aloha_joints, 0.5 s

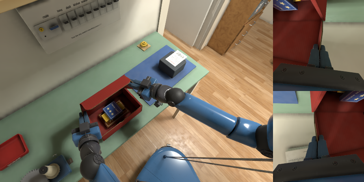R joints -4 -22 110 3 -18 -8, 502 -186 170, 94 7 -34, -11 99 -9, 7. L joints -10 -9 99 42 -28 -51, 557 61 171, 82 -46 -34, 52 85 10, 7. Torso joints 831. Base. Camera 250 114 770, 30 -41 -86, -80 -60 1
[-0.173, -0.153, 1.732, 0.736, -0.485, -0.898, 0.07, -0.062, -0.386, 1.920, 0.044, -0.310, -0.148, 0.07, 0.831, 0.000, 0.000, 0.000]

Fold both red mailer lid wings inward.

[-0.309, -0.184, 1.726, 0.158, -0.293, -0.214, 0.05, -0.255, -0.378, 1.884, -0.862, -0.417, 0.883, 0.05, 0.831, 0.000, 0.000, 0.000]
